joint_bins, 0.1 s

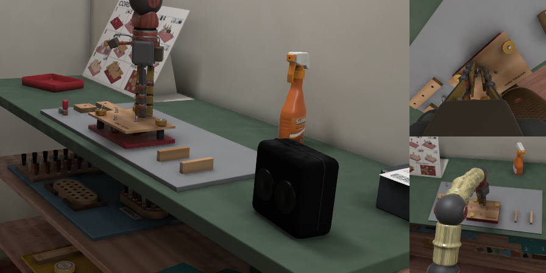R joints -7 15 28 83 0 52 37, 631 77 80, 2 0 -100, -49 -87 -1, 13. Torso joints 295. Base. Camera 68 -1362 435, 44 86 -26, 89 -44 7

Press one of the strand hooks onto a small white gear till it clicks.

128 128 127 127 128 130 128 0 128 128 128 128
